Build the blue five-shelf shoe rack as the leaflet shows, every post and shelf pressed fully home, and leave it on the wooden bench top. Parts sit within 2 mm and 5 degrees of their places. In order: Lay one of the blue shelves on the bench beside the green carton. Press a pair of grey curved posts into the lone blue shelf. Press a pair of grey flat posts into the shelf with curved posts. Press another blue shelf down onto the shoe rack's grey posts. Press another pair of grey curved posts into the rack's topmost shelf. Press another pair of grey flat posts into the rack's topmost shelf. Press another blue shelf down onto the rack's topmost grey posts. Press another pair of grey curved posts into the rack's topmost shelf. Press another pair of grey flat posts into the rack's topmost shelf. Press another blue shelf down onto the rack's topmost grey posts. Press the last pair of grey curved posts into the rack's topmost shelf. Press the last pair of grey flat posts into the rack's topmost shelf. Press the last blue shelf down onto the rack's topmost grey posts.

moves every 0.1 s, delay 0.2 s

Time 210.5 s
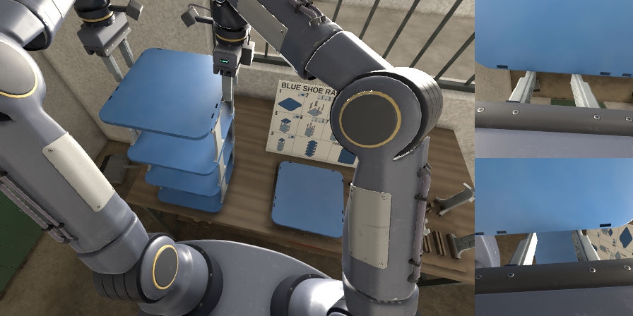C557 R493594362495600500524501597050e539546297 L426593378502600498477499403050e428536300

R495493499 L508494497
R495488499 L508489497
R495486498 L508487497
R495488498 L508488497
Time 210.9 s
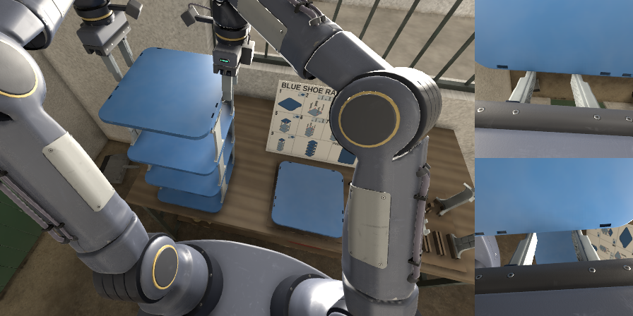C557 R493592362495600500523501597050e538546298 L426591378502600498477499403050e429536300

R495492498 L508492497
hold
hold
hold
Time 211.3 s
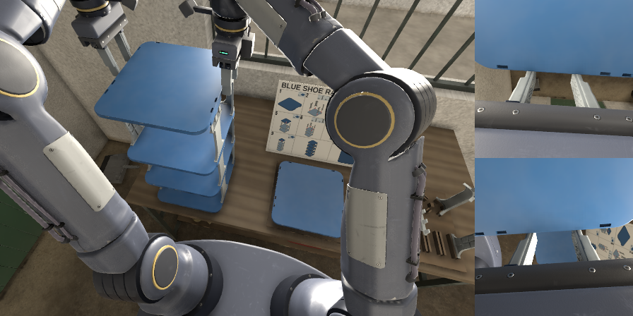C557 R492589362495600500524501597050e538547298 L426588378502600498477499403050e429536300

R495498499499500502500 L508500497498500498500
R496498499498500502500 L509500497496500499500
R496499499498500503500
hold
hold
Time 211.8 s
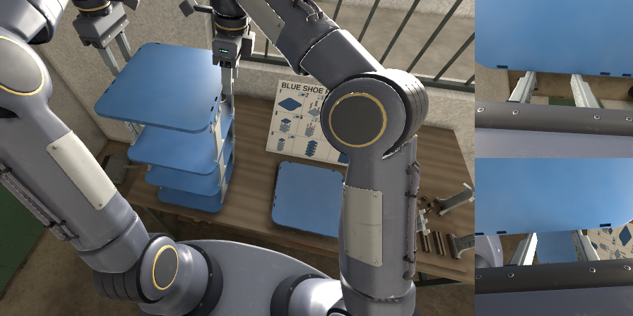C557 R493589362495600497523504597050e537548299 L426588378501600495477496403050e429537302

hold
R494498498
hold
R494503498501501502500 L507504497500501497500
R494510497 L507510497
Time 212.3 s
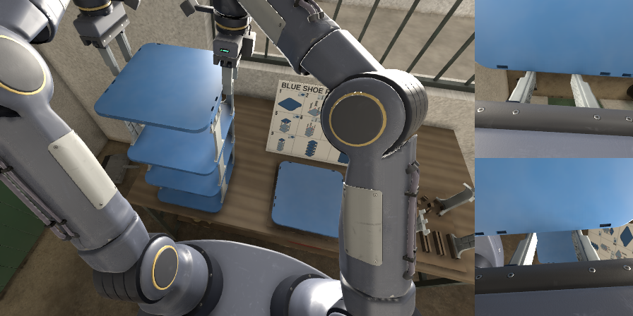C557 R493589362495600497523504597050e537548299 L426588378501600495477496403050e429537302

R494511497 L507511497
R495508498 L508508497
L508504497
R495503499
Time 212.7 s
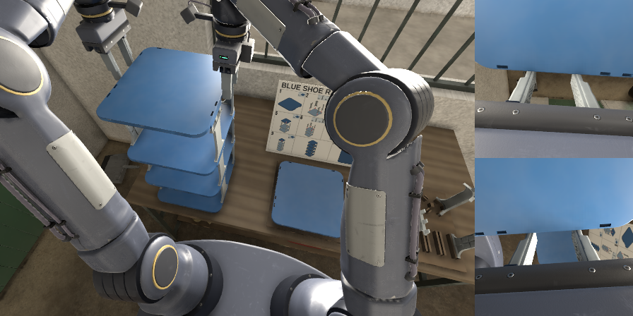C557 R492593362495600497524504597050e538547298 L426592378502600496476496403050e429537302

hold
hold
R495498499 L508497497
R495493499 L508492497
